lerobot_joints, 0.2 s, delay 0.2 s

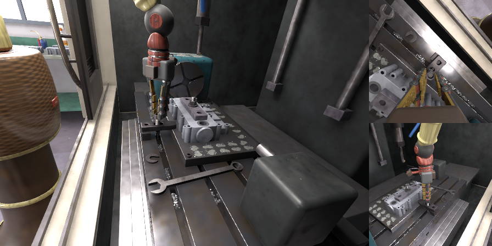R joints 22 30 32 84 1 33 111, 585 -219 96, 0 0 -100, -72 69 0, 23. Torso joints 357. Camera 493 -785 359, 29 84 -47, 96 -28 8
{"j1.pos": 21.9, "j2.pos": 29.8, "j3.pos": 32.4, "j4.pos": 84.3, "j5.pos": 0.5, "j6.pos": 33.2, "j7.pos": 111.4, "grip.pos": 18, "t1.pos": 357.1}

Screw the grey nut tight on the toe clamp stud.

{"j1.pos": 21.7, "j2.pos": 29.4, "j3.pos": 32.7, "j4.pos": 84.6, "j5.pos": -0.3, "j6.pos": 32.6, "j7.pos": 148.2, "grip.pos": 29, "t1.pos": 357.1}
